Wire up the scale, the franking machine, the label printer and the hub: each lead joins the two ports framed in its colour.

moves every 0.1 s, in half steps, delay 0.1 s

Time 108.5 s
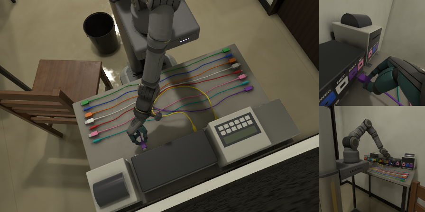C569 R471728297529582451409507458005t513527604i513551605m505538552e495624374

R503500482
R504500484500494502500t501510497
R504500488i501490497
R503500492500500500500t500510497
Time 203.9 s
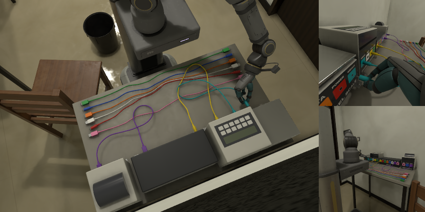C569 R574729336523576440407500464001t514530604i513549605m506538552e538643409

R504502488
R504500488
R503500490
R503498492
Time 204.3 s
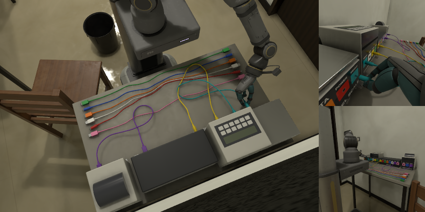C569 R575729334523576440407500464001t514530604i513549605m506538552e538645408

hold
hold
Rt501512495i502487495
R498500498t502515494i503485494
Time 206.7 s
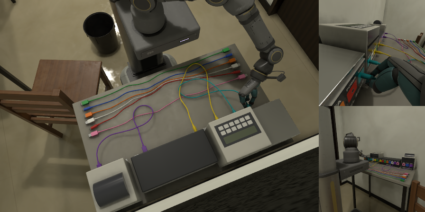C569 R577731331519577439404500471000t512538601i514544603m506538553e539651404

hold
R501484496t507528481i507471479
R500494500t506518490i504480488m500499502
R499502504500498500500t504498501i500498499m500497505
R497498510498494498500t503485504i498511502m499500506
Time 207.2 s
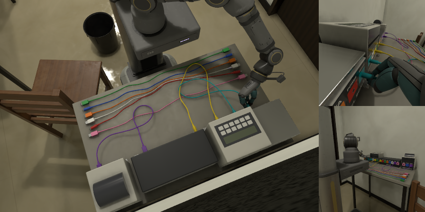C569 R577732331519577438404500471000t509540600i514543603m506538553e539651404

R492492517496490497500t503484504i498511502m499500506
R487486522494488497500t502488503i499509502m499500505
R485484522496488499500m500500504
Ri500501500m500500503
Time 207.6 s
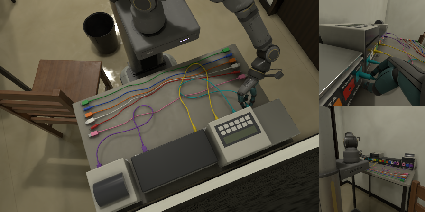C569 R576730334523575438406501465008t513525605i513555606m505536560e539646408

R495494505
hold
hold
Rt500505500i500497500
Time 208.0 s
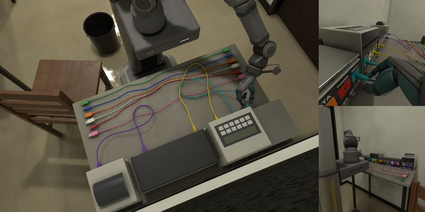C569 R575729335525574438407500463010t513523605i513555605m505536563e538644409

R498498498t500507500i500495500
Ri500495500
Rt500506500i501495500
R499498494500504500500t500506500i501495500
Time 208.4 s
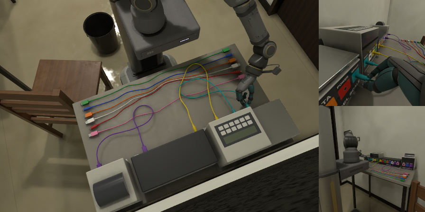C569 R575729335525575438407500463001t513530605i513551606m505536563e538644409

R501500490500508500500t500506500i500499500
R504500488500508498500t500503499i500497499
R504500488500506498500t501506497i501493497m500500499
R503498490500504500500t502509496i502489496m500500497
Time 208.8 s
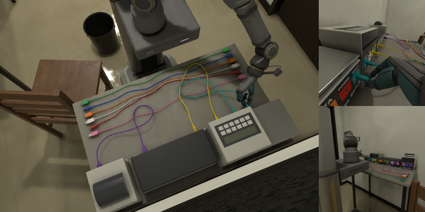C569 R575729334522575437406501467000t511533605i513549605m505537563e539646407

Rt503510496i502488496
Rm500500497
R501500492m500500497
Ri502489496
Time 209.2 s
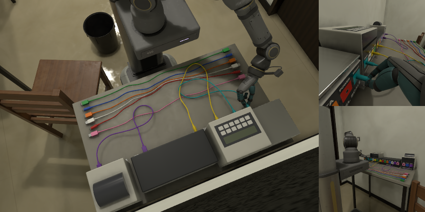C569 R576729334521575437405500468000t512534604i513549605m505537559e539647407

Rt502507497i501492497
R500500498498496498500t501502499i501497499m500500501
R499498506498494498500t500499500i500501500
R497494510500494500500t500499500i500501500
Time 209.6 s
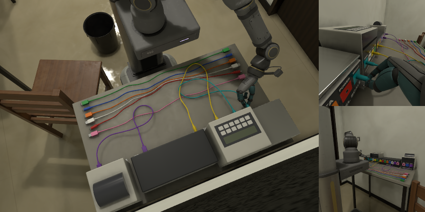C569 R576729334522574437405500467000t512533604i513549605m505537558e539647407

R490488513500496500500
R475478508502504500500t500499500i500501500
R451470503502518500500t500496500i499504500
R422466495504532501500t500492500i499505500m500500502e482462497
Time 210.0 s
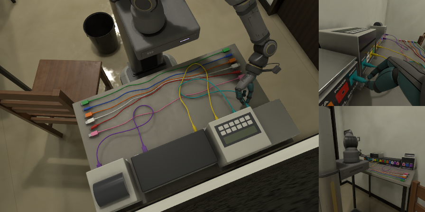C569 R573727336522574437406501467000t511532604i513551605m505537559e538643409

R398466489504540501500t501492500
R383474485504542501500i500502500m500500502
R376482480506542501500
R372490478506540501500m500500501
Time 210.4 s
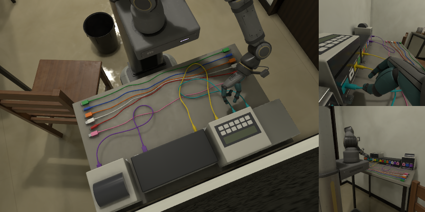C569 R552721334506576436400501493009t512524604i513555605m505537561e533634406

R372494478506540501500
R372496478504540501500
R372496478504540501500
R370496475504540501500
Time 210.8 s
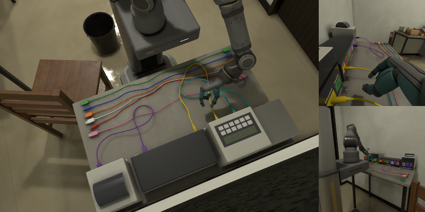C569 R529720330490578438401501517010t512523604i513555605m505537562e527629400

R370498475504540499500
R370498475504540499500e455486445
R372496476504540499500
R372496476504540499500
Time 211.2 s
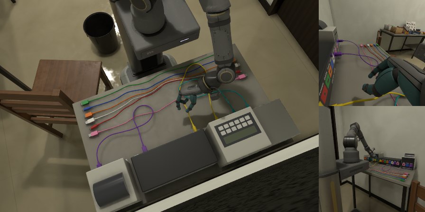C569 R506720326476580444409501541010t512523604i513555605m505537562e520627391

R372496476504538499500e449494446
R370498475504538499500
R370498475505538497500e440502443
R370502475505540497500e438508443
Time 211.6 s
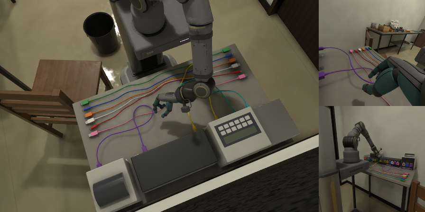C569 R485720322466581452419501559010t512523604i513555605m505537562e514626384

R372506476503540496500e432514440
R372512476502538498500e428522439
R372516474502536498500e420528440
R372520474503536496500e417538442
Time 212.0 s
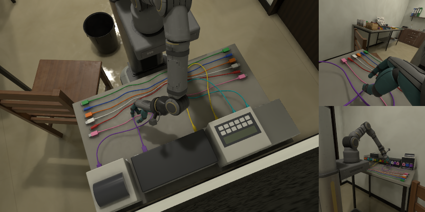C569 R460722318457583465438500578010t512523604i513555605m505537562e498630371

R374524474503536496500e411546445
R382526475503534496500e408550452
R394528479500530498500e415552461
R416524482500524498500e429548474
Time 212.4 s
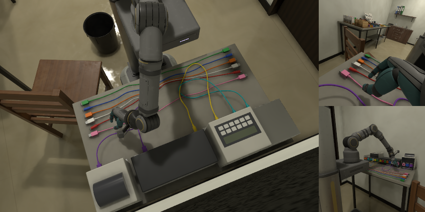C569 R438726313452584476456500590010t512523604i513555605m505537562e483638362

R437518487500518498500e444540482
R463510493e465524491
hold
hold
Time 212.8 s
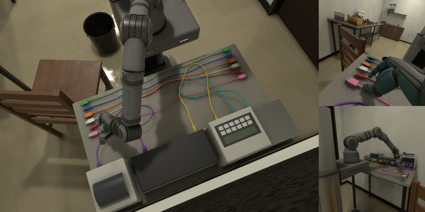C569 R430729312451585480463500593010t512523604i513555605m505537562e475644359

hold
hold
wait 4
R491508495
R481518491500502500500
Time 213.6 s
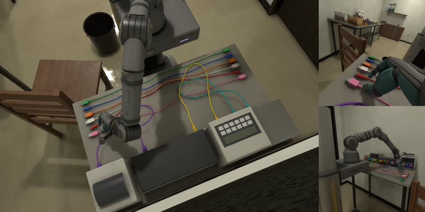C569 R430729312451585480463501593010t512523604i513555605m505537562e475644359

R470530486
R466536485
R471540488
R483536492
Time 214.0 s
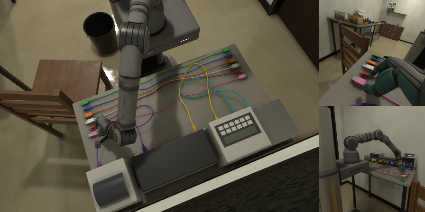C569 R424735309451585481464500593010t512523604i513555605m505537562e472651357

R492528497500500502500
R498518500
R500510500
hold
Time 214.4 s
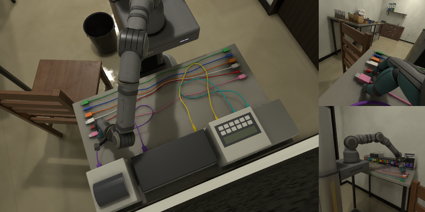C569 R423739309450585481464500593010t512523604i513555605m505537562e471655356

hold
Rt500501501i500497500
Rt500503501i500495500
Rt500504500i500495500
Rt500505500i501494500
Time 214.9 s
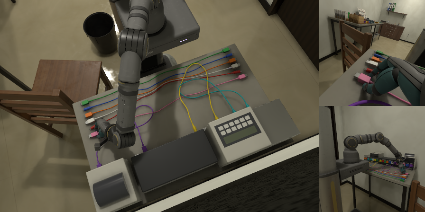C569 R423739309450584480464500593008t513525605i513553606m505537562e471655356

Rt500504499i501496499
Rt500508497i501493497m500500499
Rt501512496i502489496m500500497
hold
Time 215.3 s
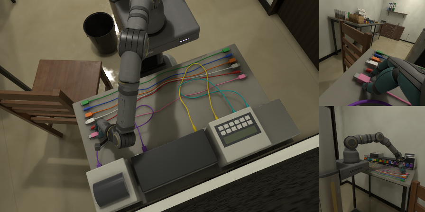C569 R423739309450584480464500593006t513525605i513551606m505537562e471655356

Rt500511497m500500497
Rm500500497
hold
hold
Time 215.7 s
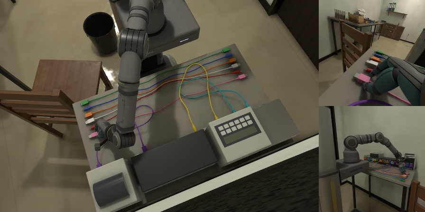C569 R423739309450584480464500593005t514526604i514551605m505537557e471655356

R502490500500496500500t501519494i502483493m500500498
R502478498500492500500t502528488i504474487m500500498
R505456497500484500500t503526489i505475488m500500498
R505442495500478500500t502518493i503482492m500500498
